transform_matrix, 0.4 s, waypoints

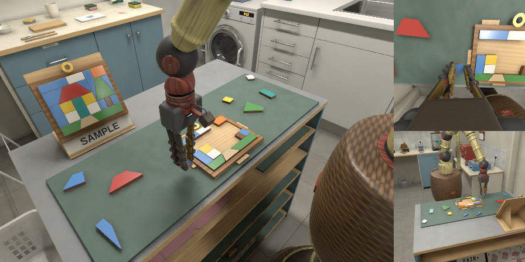R 511 190 76, 1 1 -100, -13 -99 -1, 23. Camera 205 543 545, 46 -62 -63, -82 -57 -4
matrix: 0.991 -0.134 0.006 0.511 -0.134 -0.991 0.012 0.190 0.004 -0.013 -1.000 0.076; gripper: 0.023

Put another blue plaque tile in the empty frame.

matrix: 0.983 -0.186 0.004 0.474 -0.186 -0.983 -0.002 0.050 0.004 0.001 -1.000 0.068; gripper: 0.019
